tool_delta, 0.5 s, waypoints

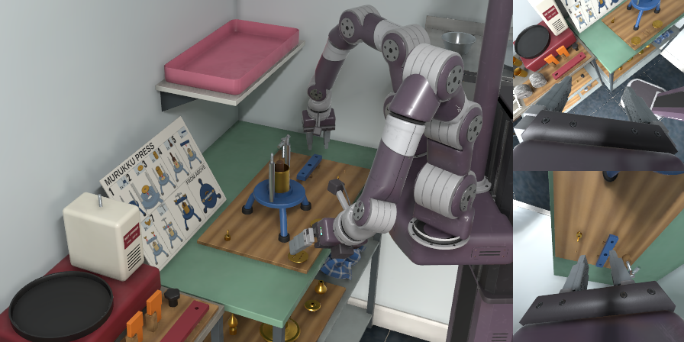R 186 1092 2034, 3 96 26, -100 5 -6, 40. L 122 919 1259, -41 73 54, 91 27 33, 94. Base. Camera 1269, 0 50 86, 100 0 0

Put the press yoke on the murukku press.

R436522587515479553500 L500500501 B500500500
